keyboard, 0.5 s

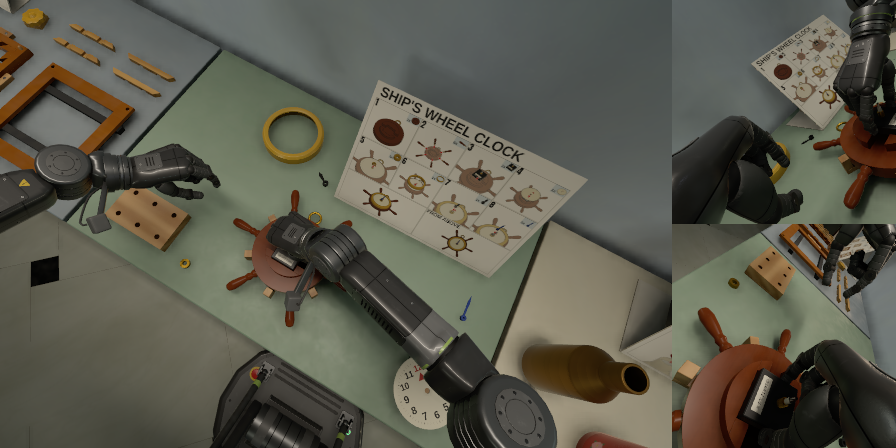R -58 714 184, 2 100 6, -84 -2 55, 35, tips 16 10 124, 16 75 125, 6 45 63, -10 43 56, -22 42 51. L -224 638 285, 42 91 5, -82 40 -42, 15, tips 15 -25 124, 16 -68 126, 6 -43 74, -10 -40 66, -21 -39 60. Base. Camera 788, 6 95 32, 100 -6 0

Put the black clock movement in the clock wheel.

R> f11 s1 x15 L> r1 s1 x1
